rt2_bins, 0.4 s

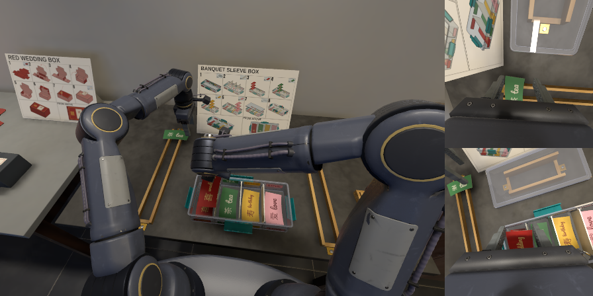R 402 83 133, 46 3 -89, -16 -98 -12, 58. L 637 231 84, 2 -2 -100, -100 1 -2, 62. Base. Camera 51 12 655, 65 9 -76, 13 -99 0

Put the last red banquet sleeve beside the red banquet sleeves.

0 121 145 125 125 124 142 134 134 138 108 129 131 120 112 128 128 128
